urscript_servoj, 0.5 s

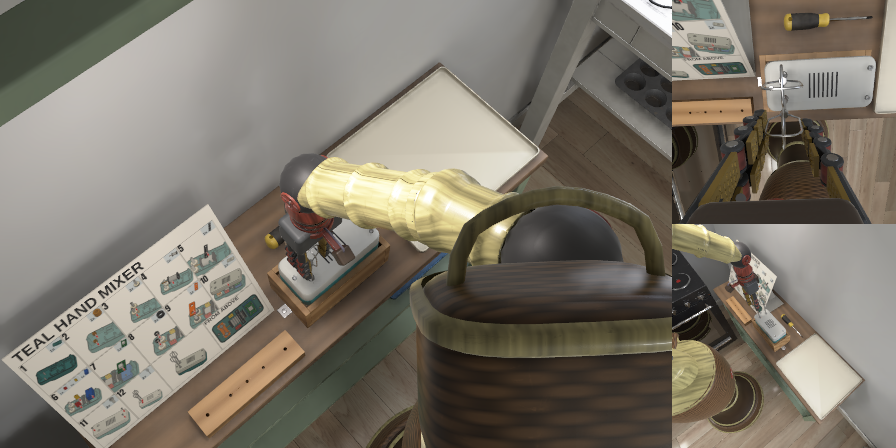R joints -30 -6 31 108 1 46 7, 421 228 262, 1 2 -100, 37 -93 -1, 38. Torso joints 315. Base. Camera -38 339 1439, 39 -13 -91, -33 -94 -1
servoj([-0.5205, -0.0971, 0.5410, 1.8782, 0.0124, 0.7954, 0.1308])
rq_move(182)
set_torso([0.315])
set_base([0.000, 0.000, 0.0000])

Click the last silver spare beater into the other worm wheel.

servoj([-0.5262, -0.0933, 0.5408, 1.8752, -0.0050, 0.7981, 0.1484])
rq_move(155)
